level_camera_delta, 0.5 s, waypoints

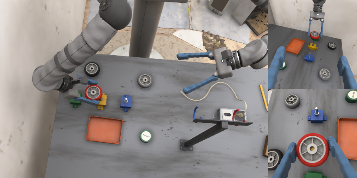R -102 1016 358, 59 80 8, 13 0 -99, 72. L 237 825 374, -89 45 -10, -9 5 99, 124. Camera 1130, 6 93 35, 100 -7 0

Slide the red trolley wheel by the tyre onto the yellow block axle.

R524509500500452500490
